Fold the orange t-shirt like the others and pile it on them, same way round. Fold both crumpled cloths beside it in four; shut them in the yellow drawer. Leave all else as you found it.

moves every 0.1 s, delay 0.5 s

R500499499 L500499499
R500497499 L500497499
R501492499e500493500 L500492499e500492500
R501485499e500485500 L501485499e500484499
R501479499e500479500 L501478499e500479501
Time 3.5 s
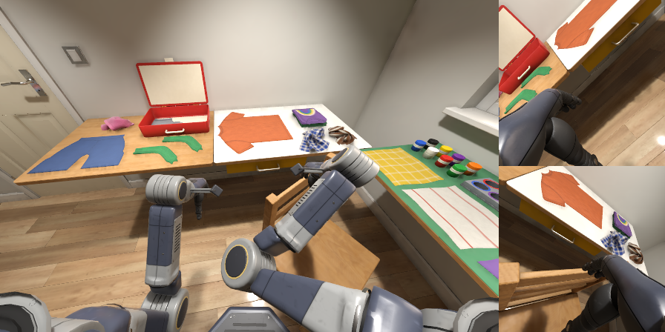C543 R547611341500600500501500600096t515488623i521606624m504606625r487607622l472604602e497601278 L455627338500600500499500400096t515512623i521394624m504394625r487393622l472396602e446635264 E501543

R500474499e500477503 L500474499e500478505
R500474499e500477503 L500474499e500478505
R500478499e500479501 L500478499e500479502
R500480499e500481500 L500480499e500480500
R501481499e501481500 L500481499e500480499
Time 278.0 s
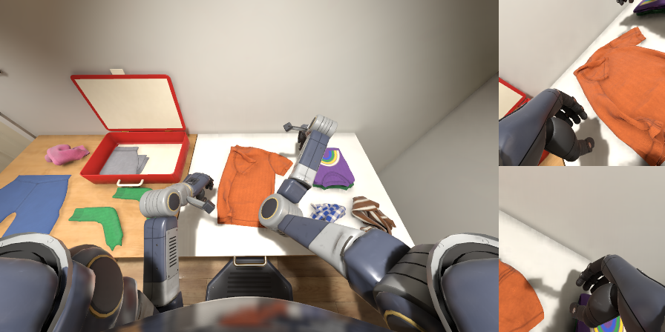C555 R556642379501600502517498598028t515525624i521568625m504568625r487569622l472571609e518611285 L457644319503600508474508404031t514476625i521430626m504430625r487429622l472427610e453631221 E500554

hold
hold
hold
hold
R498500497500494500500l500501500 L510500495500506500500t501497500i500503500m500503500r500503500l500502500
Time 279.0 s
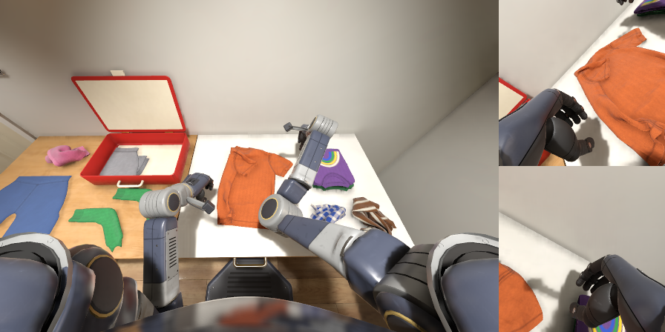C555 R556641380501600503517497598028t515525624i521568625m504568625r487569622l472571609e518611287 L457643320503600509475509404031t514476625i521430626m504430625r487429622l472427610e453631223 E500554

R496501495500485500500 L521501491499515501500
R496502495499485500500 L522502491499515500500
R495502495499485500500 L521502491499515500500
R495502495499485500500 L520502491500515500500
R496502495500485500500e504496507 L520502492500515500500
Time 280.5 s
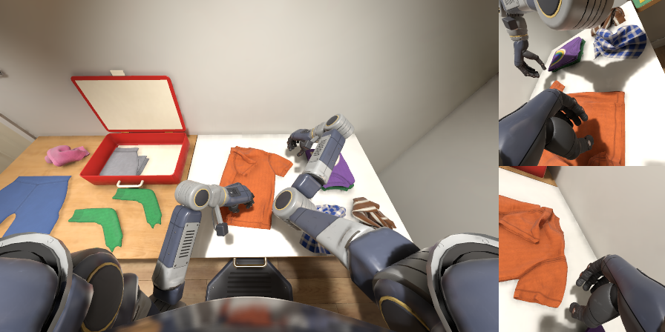C555 R549644372500600500436500577028t515525624i521568625m504568625r487569622l472571609e528612292 L492646306503600502411504454024t515473625i521433626m504433625r487432622l472430610e445633233 E500554

R496507497500484500500 L516506495500513501500
R497508498501484500500 L514506495500513501500
R497509498500485500500 L514507495499513500500
R497511498500487500500 L513510497499511500500
R497513498500489500500 L512512498500509500500
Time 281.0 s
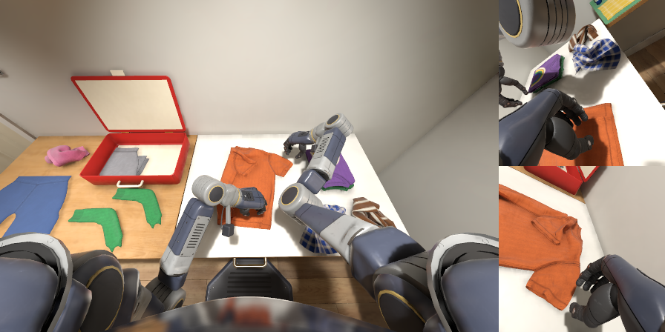C555 R546648370500600500416500555028t515525624i521568625m504568625r487569622l472571609e533611295 L502649303502600501402502478024t515473625i521433626m504433625r487432622l472430610e442634241 E500554

R497516499500490500500 L510515497501508500500
R498516499500491500500 L509517497501507500500
R499510499501494500500 L505511498500504499500
hold
R499499499500500500500 L499500499500500500500
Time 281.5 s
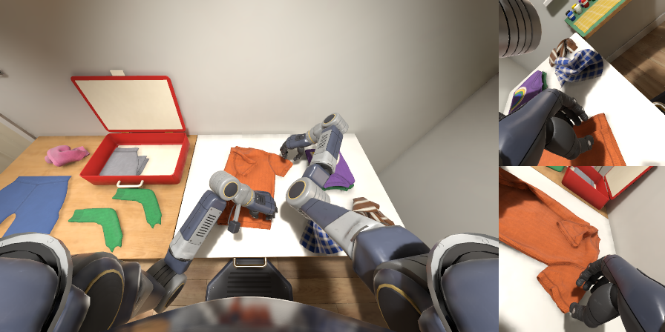C555 R545653369500600500404500528028t515525624i521568625m504568625r487569622l472571609e538609298 L510653300500600499400500502024t515473625i521433626m504433625r487432622l472430610e441634250 E500554

hold
hold
R500504500 L501504498
R500509501 L501509497
R500510501 L501510497
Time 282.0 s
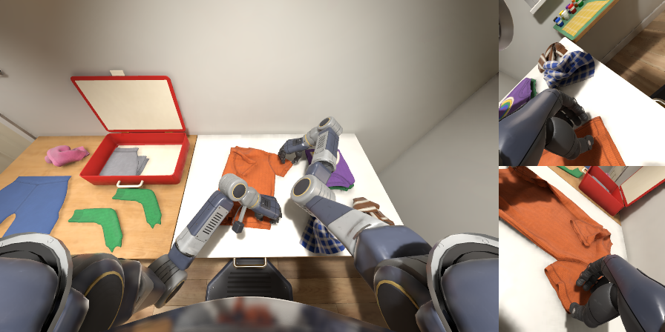C555 R544659369500600500401500515028t515525624i521568625m504568625r487569622l472571609e541608299 L513659300500600500401500512024t515473625i521433626m504433625r487432622l472430610e441634252 E500554

R501507501 L501508498
R500505500 L500505498
R500503499 L500504499
R500502499 L499503499
R500502499 L499502499
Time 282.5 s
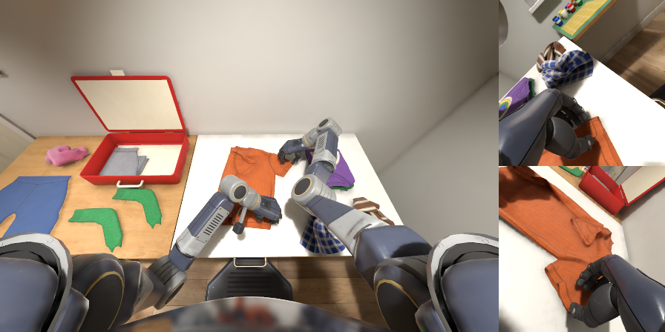C555 R544661370500600500401500516028t515525624i521568625m504568625r487569622l472571609e542608300 L514661299500600500401500512024t515473625i521433626m504433625r487432622l472430610e441634251 E500554

R499501499 L500502499
R499501499i500501500 Lt500501500
hold
Lt500501500
hold
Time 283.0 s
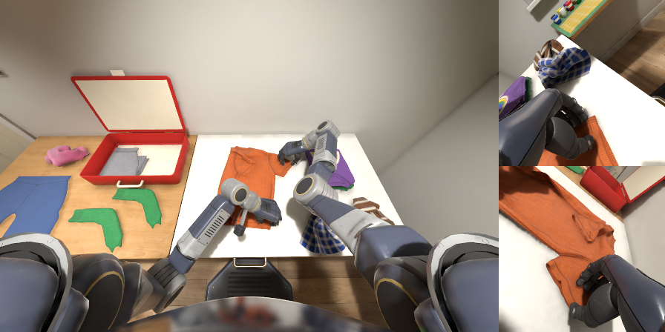C555 R544665370500600500401500516028t515525624i521568625m504568625r487569622l472571609e543608300 L514665299500600500401500512024t515473625i521433626m504433625r487432622l472430610e441634249 E500554

Rm500501500
hold
R499501499t500504500i500496500m500496500r500494500l500495500 Lt500496500i500506500m500505500r500506500l500505500
R498501499 L498501499
R497501499t500504500i500495500r500494500l500495500 Lt500496500i500506500m500505500r500506500l500506500
R497501499t500504500i500495500m500496500r500494500l500495500 L498502500t500496500i500506500m500505500r500506500l500506500
R497501499t500504500i500495500m500496500r500494500l500495500 Lt500496500i500506500m500505500r500506500l500506500
Rt500504500i500495500m500496500r500494500l500495500 L498501499t500496500i500506500m500505500r500506500l500506500
R497501499t500504500i500495500m500496500r500494499l500495500 L498502499t500495500i500507500m500506500r500506500l500506500
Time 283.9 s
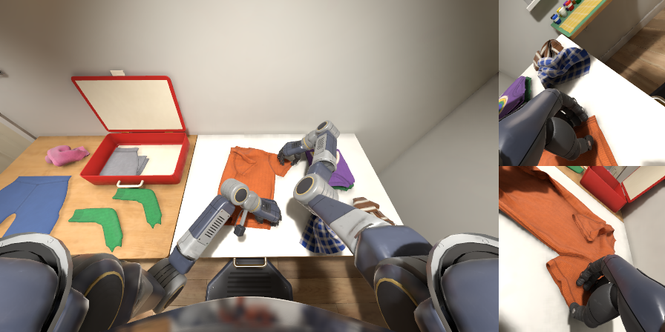C555 R544665371500600500401500516028t515525624i521568625m504568625r487568622l472571609e543608300 L514665299500600500401500512023t515473624i521434626m504434625r487433622l472431610e441634249 E500554

R497501499t500504500i500495500m500496500r500494500l500495500 L498502499t500495500i500507499m500506500r500506500l500506500
R497501499t500505500i500495500m500496500r500494500l500494500 Lt500495500i500508499m500506500r500506499l500506500
R498501499t500505500i500494500m500496500r500495500l500494500 L499502499t500494499m500506499r500506499l500506499
R498501499t500505500i500494500m500496500r500494500l500494500 L499502500t500493500i500504499m500506500l500505499
Rt500505500i500494499m500496500l500494500 Lt502485495i499508497m500504498
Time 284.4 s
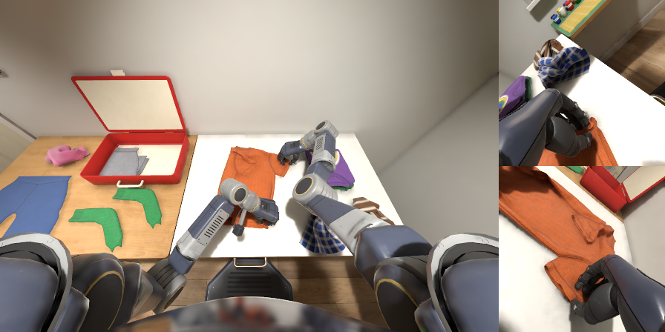C555 R543665371500600500401500516016t515530624i521561625m504561625r487558622l472562609e543608300 L513665299500600500401500512009t515468624i521444626m504442626r487443622l472441610e441634249 E500554

Rt500506500i500493498m500496500l500495500 L499502499t503471487i498515493m501508495
Rt500507499m500495500 Lt506459478i497523488m501512493
Rt500502499m500495500
Ri499499500m500495500
Rt501510497i499496499m500499499
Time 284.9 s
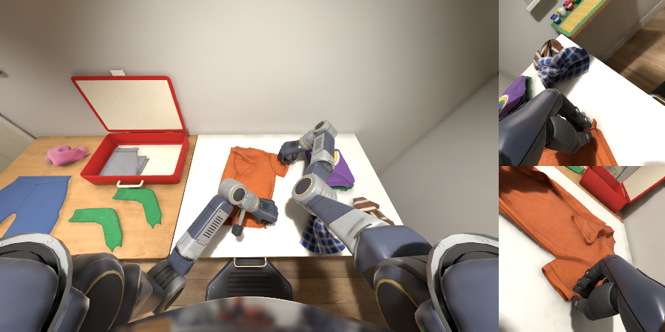C555 R542665371500600500401500516003t515536625i521553626m504555625r487549622l472554609e542608300 L512665299500600500401500512000t515465625i521450625m504449626r487452621l472450609e441634249 E500554

R500502499t502525491i498489495m500496497
Rt504537482i498482491m501493494
Rt505541478i497479489m501491494
hold
Rt505538479
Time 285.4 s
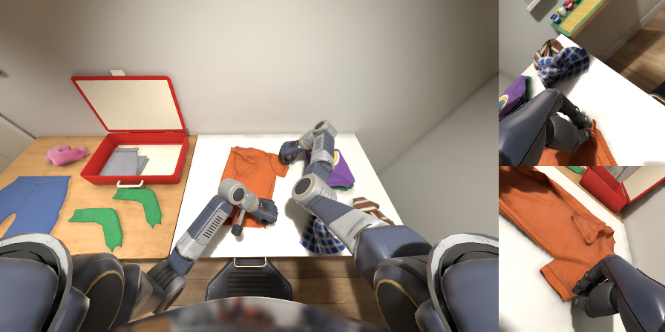C555 R542665371500600500401500516000t515536625i522550626m504550626r487547622l472549610e542608300 L512665299500600500401500512000t515461625i521450626m508451626r487453621l472451609e441634248 E500554

R497497499e496497501 L499500499
R495492499500500499500 L498497500500500499500
R493488500 L498495500500500498500
R493486499500500499500 L498494499500500498500
R493486500500500498500 L498494499
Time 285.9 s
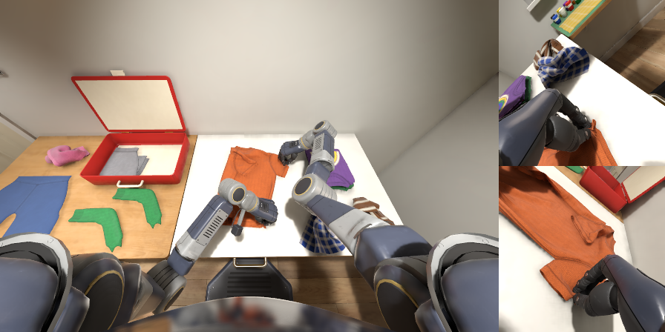C555 R542665371500600500401500516000t515541624i522552626m505552625r487547622l472549609e542607300 L512665299500600500401500512000t515461624i521450626m508451626r487453621l472451609e441634248 E500554

R493487500 L498494499500500499500
R494487500500500499500 L498494500500500498500
R494487500499500499500 L498494500
R493487500499500499500 L498493499500500499500
R493488499500500498500 L498494499500500499500
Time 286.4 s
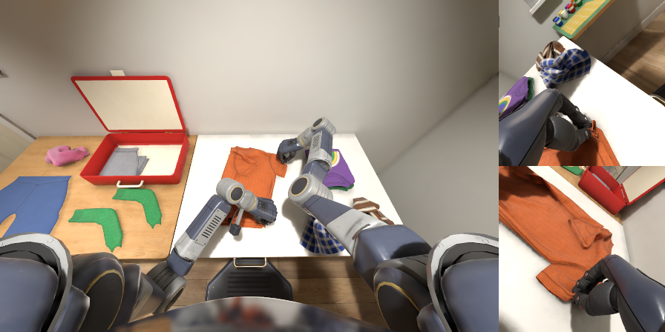C555 R539661371501600500401501516000t515541624i523552626m505552625r487547622l472549609e539607300 L512663299502600500401502512000t515461624i521450626m508451626r487453621l472451609e441634247 E500554

R496492499 L498496499
hold
hold
L500500500
hold
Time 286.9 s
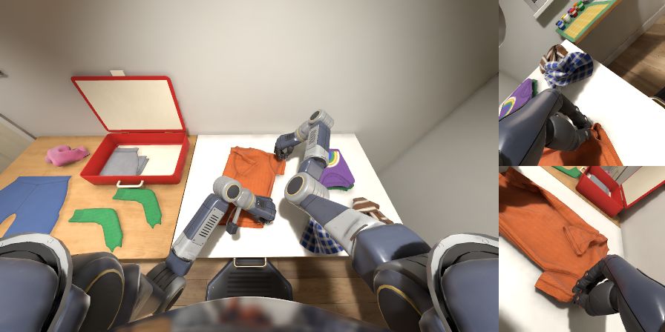C555 R536654372504600499401504516000t515542624i523552626m505552625r487547622l472549609e536606300 L511660299504600500401504512000t515461625i521450626m508451626r487453621l472451609e441634247 E500554

hold
hold
R491493500500501500500 L498499499500500499500
R482487501 L496498500500500498500
R478485502500501500500 L494497500
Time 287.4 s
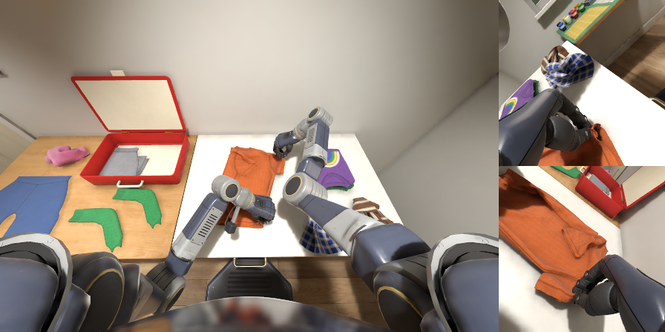C555 R535652372505600499401505516000t515542624i523552626m505552625r487547622l472549609e535606300 L510659299505600500401505512000t515461625i521450626m508451626r487453621l472451609e441634247 E500554

R478487502500501499500 L494497499499500499500
R479490502500502499500 L495498499499500499500
R480492501 L495499500500500499500
R480493501500501500500 L494499500500500498500
R480494502500501500500 L494499500
R479496502500502500500e489494500 L495499500500500499500
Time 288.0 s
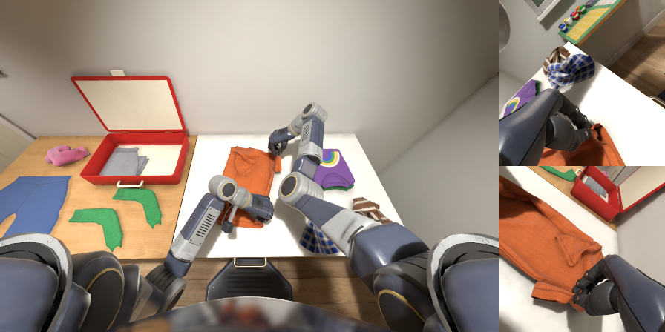C555 R528647373505600499402505517000t515542624i523552626m505552625r487547622l472549609e532605300 L509658300507600500401507512000t515461625i521450626m508451626r487453621l472451609e441634246 E500554

R480498502 L495499500500500499500
R479500502500502500500 L495500499500500498500
R479502502501502500500 L495500499
R479504501501502500500 L495500500500500499500
R480507501500502500500 L495501500500500498500
